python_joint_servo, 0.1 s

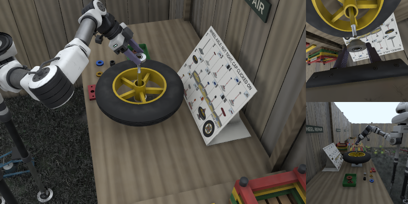R joints 59 110 -74 130 -105 90 -88, 710 24 1093, 62 -19 -76, 30 95 0, 51. Torso joints 641. Base. Camera 577 -919 1823, 14 69 -71, 98 -19 1
arm.servo_j([1.034, 1.921, -1.283, 2.273, -1.829, 1.568, -1.541])
arm.gripper.move(0.051)
torso.move(0.641)
base.move(0.000, 0.000, 0.000)

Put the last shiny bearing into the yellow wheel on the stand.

arm.servo_j([1.031, 1.917, -1.292, 2.277, -1.838, 1.565, -1.536])
arm.gripper.move(0.041)
